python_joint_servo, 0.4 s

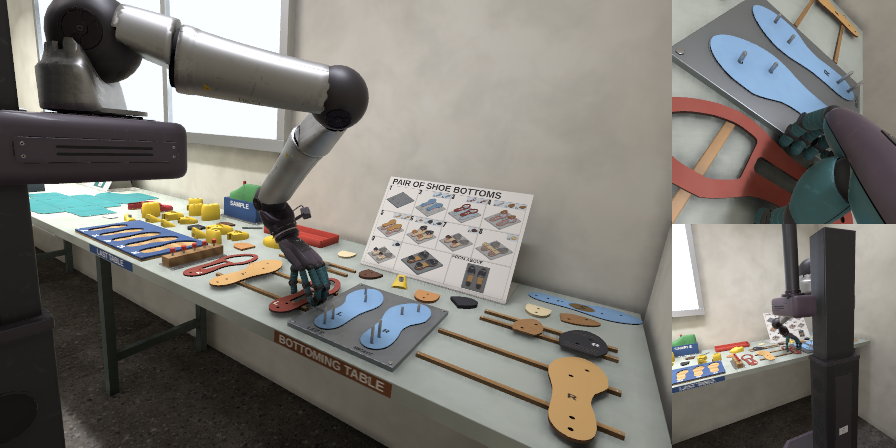R joints 38 98 49 99 59 -87 -18, 448 -72 16, 0 -1 -100, 6 -100 1, 66, tips 15 6 125, 21 88 125, 4 87 125, -13 89 122, -28 91 109. Torso joints 852. Base. Camera -170 -615 378, 77 59 -23, 62 -78 7
arm.servo_j([0.671, 1.706, 0.854, 1.732, 1.021, -1.517, -0.317])
arm.gripper.move(0.066)
arm.move_thumb(0.015, 0.006, 0.125)
arm.move_index(0.021, 0.088, 0.125)
arm.move_middle(0.004, 0.087, 0.125)
arm.move_ring(-0.013, 0.089, 0.122)
arm.move_little(-0.028, 0.091, 0.109)
torso.move(0.852)
base.move(0.000, 0.000, 0.000)

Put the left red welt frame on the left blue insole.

arm.servo_j([0.673, 1.706, 0.853, 1.732, 1.019, -1.513, -0.318])
arm.gripper.move(0.050)
arm.move_thumb(0.015, 0.014, 0.125)
arm.move_index(0.021, 0.079, 0.125)
arm.move_middle(0.004, 0.078, 0.126)
arm.move_ring(-0.013, 0.080, 0.122)
arm.move_little(-0.028, 0.083, 0.109)
